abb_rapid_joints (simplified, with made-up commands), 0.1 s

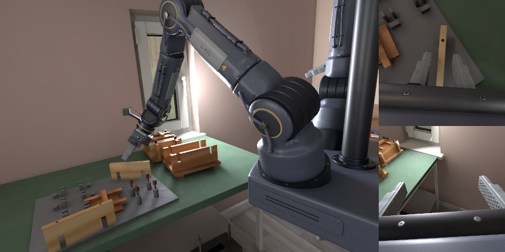R joints 89 -17 -8 128 62 91 40, 233 -409 344, 91 21 -36, 25 -96 8, 110. L joints -6 44 -17 98 95 -32 114, 578 350 106, 42 47 -78, 74 -67 0, 31. Torso joints 500. Base. Camera -144 626 376, 75 -61 -24, -64 -76 -8
T_ROB_R: MoveAbsJ [89.3,-16.6,-7.9,127.6,61.5,90.7,40.2], v10, fine, tool0;
T_ROB_R: g_MoveTo 110.0;
T_ROB_L: MoveAbsJ [-6.0,44.1,-16.8,98.4,94.9,-32.0,113.6], v10, fine, tool0;
T_ROB_L: g_MoveTo 31.0;
Set_torso [500.5];
Set_base [0.0,0.0,0.0];

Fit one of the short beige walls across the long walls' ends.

T_ROB_L: MoveAbsJ [-6.0,45.3,-17.3,98.3,93.4,-31.3,115.6], v50, fine, tool0;
Set_base [-0.1,0.1,0.0];
